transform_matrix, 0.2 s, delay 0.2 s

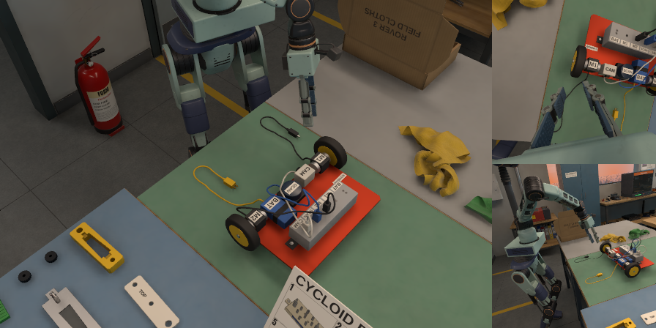R 522 44 150, 33 0 -95, 72 -65 25, 43. Base. Camera 1275 -473 1029, -59 26 -77, 43 90 -2
matrix: 0.611 0.721 0.326 0.522 0.762 -0.648 0.004 0.044 0.214 0.246 -0.945 0.150; gripper: 0.043
base: 0.000 0.000 0.000

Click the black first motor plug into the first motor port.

matrix: 0.711 0.567 0.415 0.477 0.566 -0.812 0.139 0.048 0.416 0.136 -0.899 0.109
